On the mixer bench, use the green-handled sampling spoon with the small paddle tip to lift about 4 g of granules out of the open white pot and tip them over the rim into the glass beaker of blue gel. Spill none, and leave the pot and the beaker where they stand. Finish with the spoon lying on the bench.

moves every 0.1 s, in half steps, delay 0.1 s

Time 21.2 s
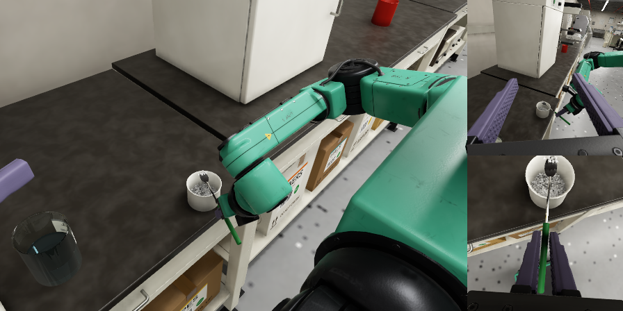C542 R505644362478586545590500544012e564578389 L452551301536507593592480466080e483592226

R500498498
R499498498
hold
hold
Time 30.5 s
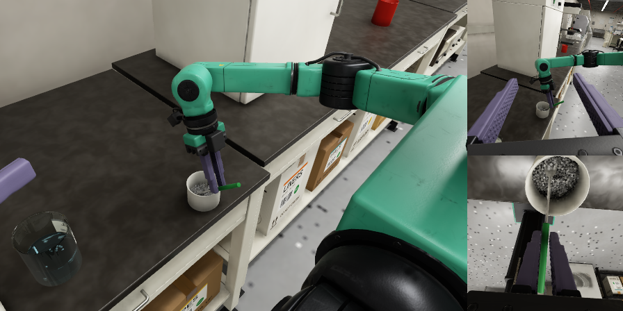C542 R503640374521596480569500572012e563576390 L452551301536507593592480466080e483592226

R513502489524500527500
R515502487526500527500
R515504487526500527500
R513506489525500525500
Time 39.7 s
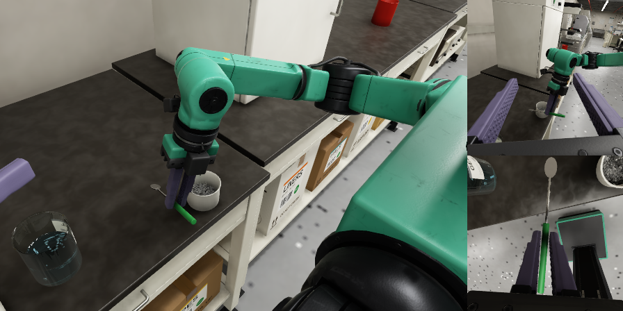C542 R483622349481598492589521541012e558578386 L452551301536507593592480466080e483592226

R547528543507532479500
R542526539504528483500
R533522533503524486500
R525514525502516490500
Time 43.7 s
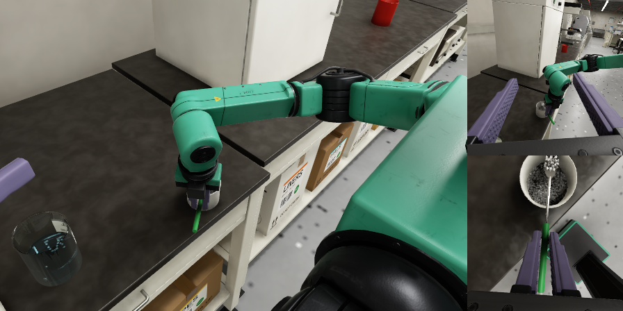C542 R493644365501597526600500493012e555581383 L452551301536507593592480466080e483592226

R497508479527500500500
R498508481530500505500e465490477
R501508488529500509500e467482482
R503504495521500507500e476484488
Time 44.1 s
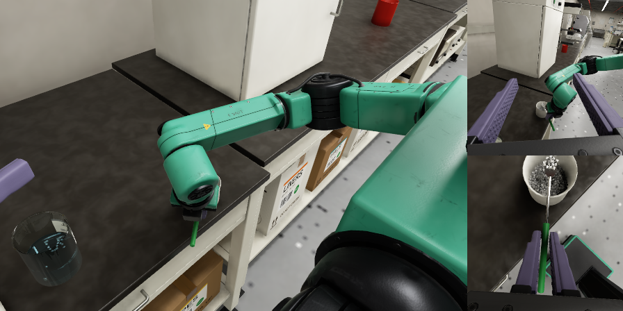C542 R492646361500589545600503493012e547579378 L452551301536507593592480466080e483592226

R504500499512500503500
R504498501505500489500e475484484
R504496501500502475500
R500490500498502481500e476482482
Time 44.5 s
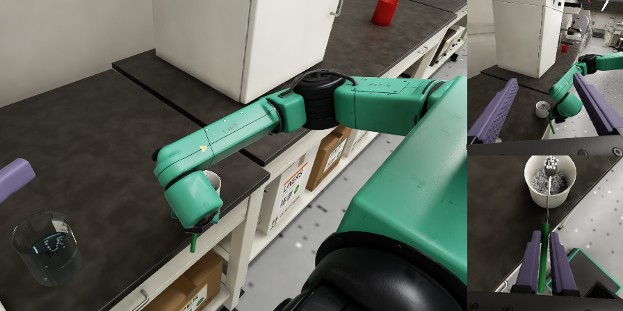C542 R492647361503585552600500494012e542577374 L452551301536507593592480466080e483592226

R500488498497500495500
R502488500498500508500
R506488501497500512500
hold
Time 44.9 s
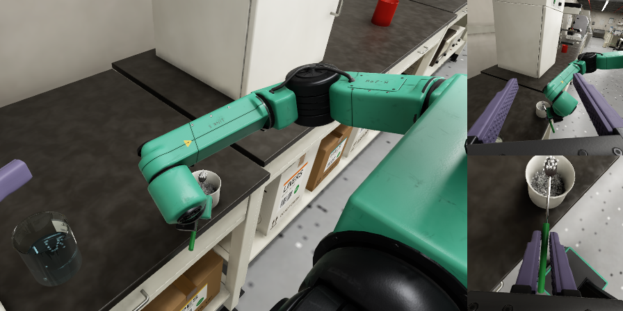C542 R491645360505586551600498493012e543574376 L452551301536507593592479466080e483592226

hold
hold
hold
R502498499
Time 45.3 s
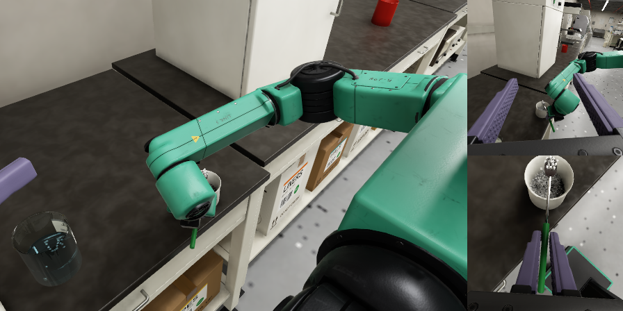C542 R492644361504586550600500493012e543574376 L452551301536507593592480466080e483592226

hold
R506498499501500502500
hold
hold
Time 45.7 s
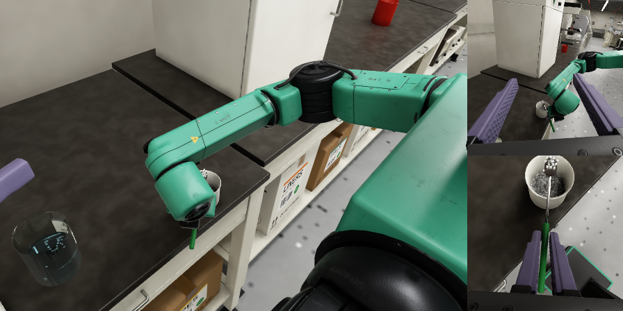C542 R492644360503586551600501493012e543574376 L452551301536507593592480466080e483592226

hold
R500496498500498500500
R501494496500496500500
R498492491500494500500
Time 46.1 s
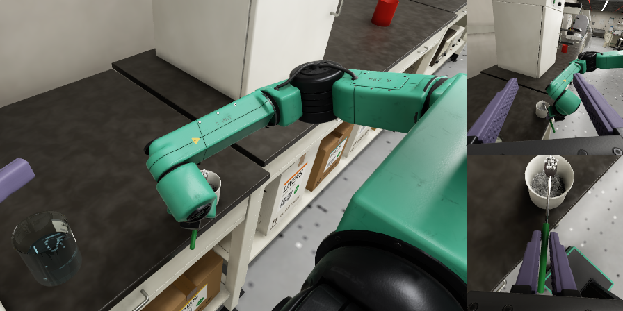C542 R492644360503586551600500494012e543574376 L452551301536507593592480466080e483592226

R495488486500490500500
R492484482500486500500
R489480479500482500500
R485478476500480500500
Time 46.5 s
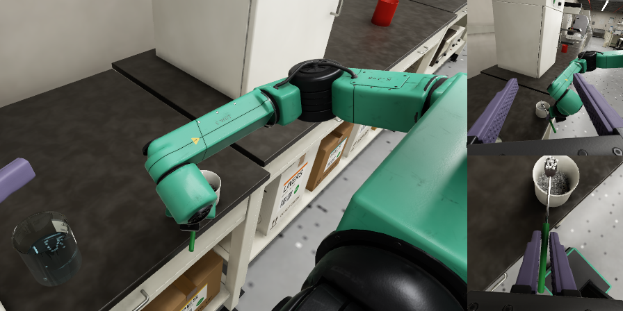C542 R490641357498586551600500503012e541573375 L452551301536507593592480466080e483592226

R484476473500476500500
R482474471500474502500
R482474473500476502500
R482474473500474500500
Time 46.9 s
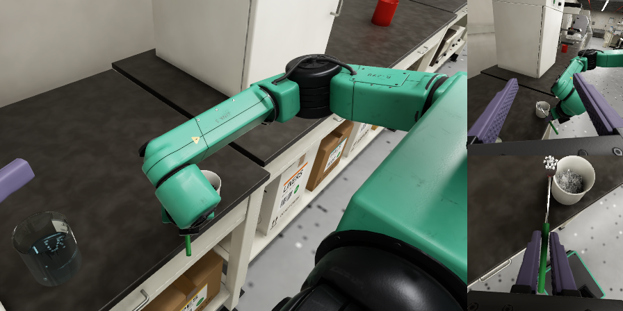C542 R486637352490586550598500518012e540570374 L452551301536507593592480466080e483592226

R480476474500474500500
R480480474500474500500
R479482476500472500500
R479486478500472502500
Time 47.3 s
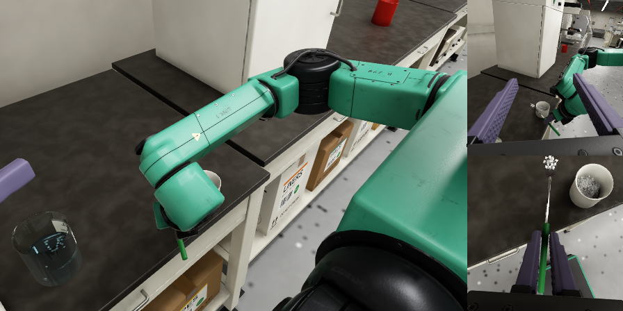C542 R480632345480586547592500539012e537567373 L452551301536507593592480466080e483592226

R479490478500472502500
R476492480500472500500
R476494482500472500500
R473498483500472502500
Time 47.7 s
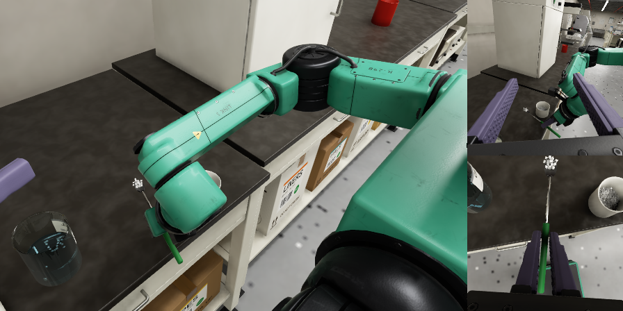C542 R475630341471586541582500558012e536565372 L452551301536507593592480466080e483592226

R473498483500472502500
R473498483500470500500
R471498485500470500500
R468498486500470502500
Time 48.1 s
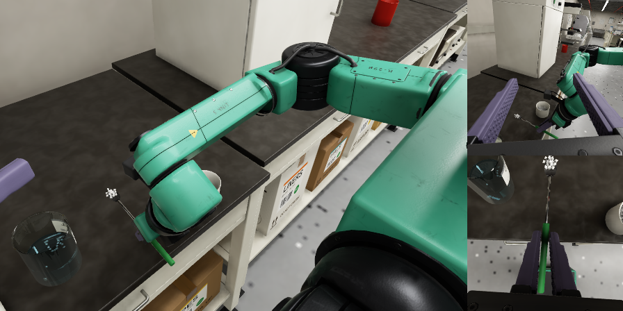C542 R468630337462586534567500574012e536565371 L452551301536507593592480466080e483592226

R468498486500470502500
R467498490500470502500
R466498489500472502500
R465498491500472502500
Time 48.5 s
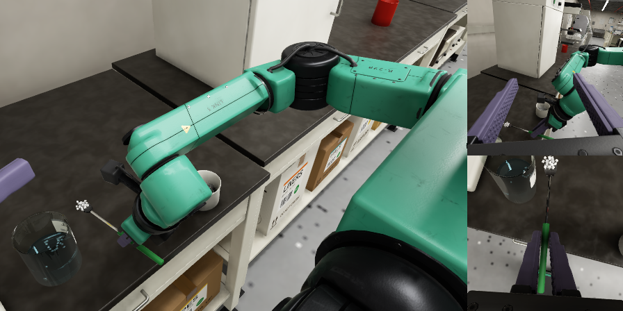C542 R461630335456586526551500586012e536565371 L452551301536507593592480466080e483592226

R467498490500474502500
R471496493500478502500
R477496494500480500500
R481498495500484500500
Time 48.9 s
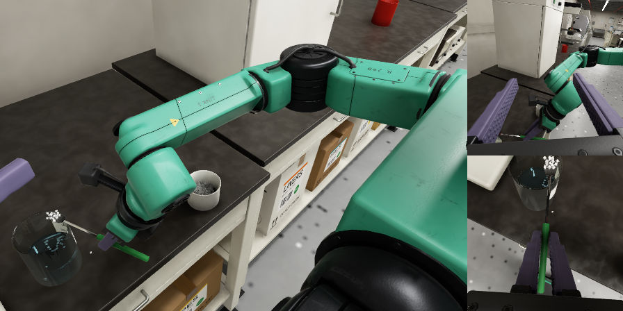C542 R454630333452586518534500594012e535565370 L452551301536507593592480466080e483592226

R484498496500488502500
R492498498498492501500
R496498499
R500498500500498500500
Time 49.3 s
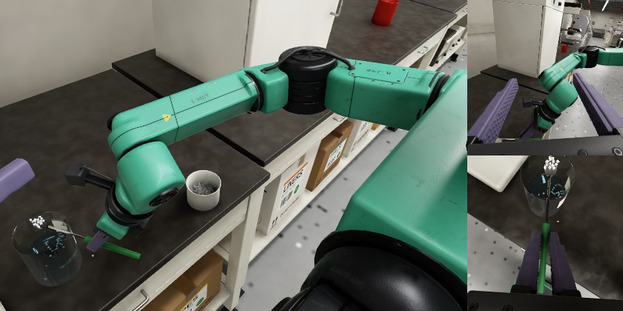C542 R449630332450586512525501597012e535566370 L452551301536507593592480466080e483592226

hold
hold
hold
hold
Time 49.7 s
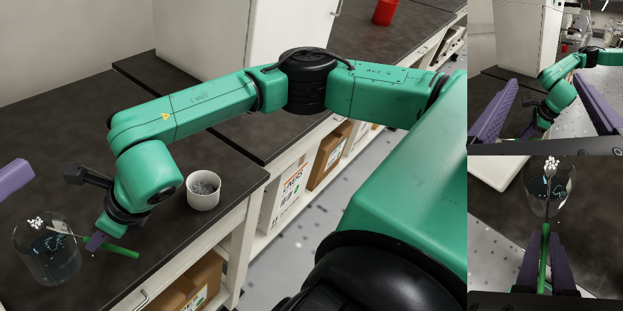C542 R449630332450586512524501597012e535566370 L452551301536507593592480466080e483592226

hold
hold
hold
hold
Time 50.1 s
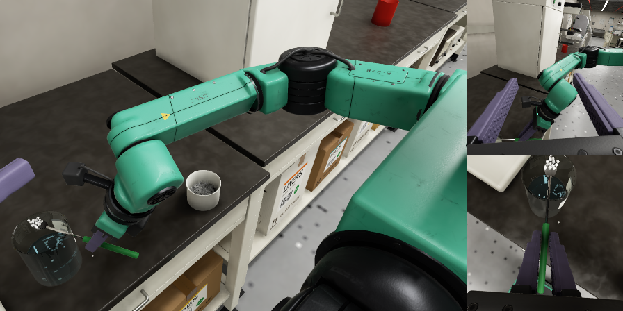C542 R449630332450586512524501597012e535566370 L452551301536507593592480466080e483592226

hold
R504496499494500499500
R504494499486500499500
R505492497476502496500
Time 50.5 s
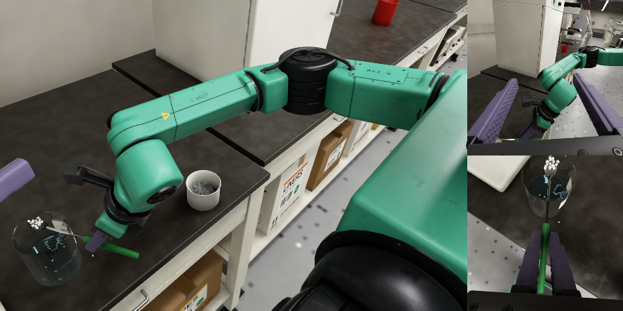C542 R449630332451587509524503597012e536566371 L452551301536507593592480466080e483592226

R503490497466502496500
R503490497462502495500
R504488501462502495500
R504488501462502495500
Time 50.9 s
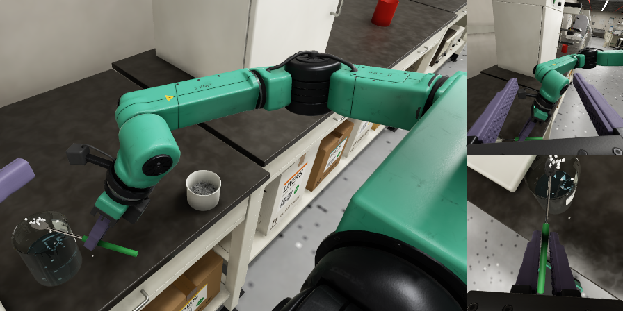C542 R449628331454588489526525593012e540571375 L452551301536507593592480466080e483592226

R502488499460502494500
R502488500460502494500
R503488503464502495500
R503490503470502497500
